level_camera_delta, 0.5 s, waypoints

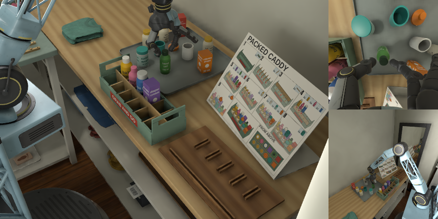R 2 860 1328, 4 100 2, 86 -4 50, 36, tips 0 -31 175, 30 125 157, 0 28 178, -30 125 157. Base. Camera 1778, 0 67 75, 100 0 0

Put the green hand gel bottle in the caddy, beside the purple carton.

R500510501500500500486t500507500i500500500m500492500r500501500 B500500500
